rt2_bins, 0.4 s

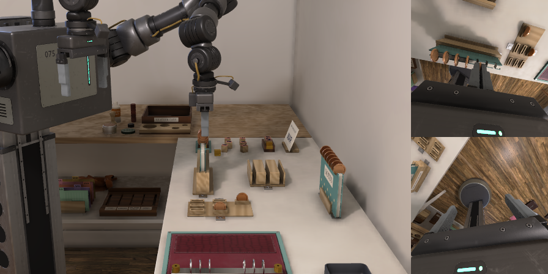R 352 -160 343, 0 0 -100, 0 -100 0, 110. L 466 190 166, 1 0 -100, 53 -85 1, 3. Camera 1223 -1036 570, -50 82 -28, 85 52 0

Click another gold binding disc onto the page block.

0 128 128 128 128 128 128 0 126 130 125 128 128 128 255
